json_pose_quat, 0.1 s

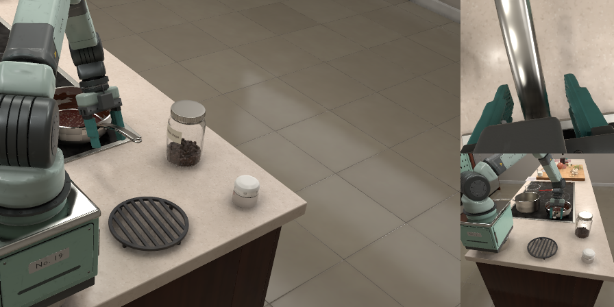R 360 260 68, 0 -47 -88, -100 0 0, 60. Camera -396 -899 1003, 59 58 -56, 75 -65 13
{"arm": {"position": [0.360, 0.260, 0.068], "rotation": [0.173, 0.685, -0.687, 0.171], "gripper": 0.060}}

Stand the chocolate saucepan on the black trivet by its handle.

{"arm": {"position": [0.360, 0.252, 0.047], "rotation": [0.171, 0.685, -0.687, 0.170], "gripper": 0.045}}
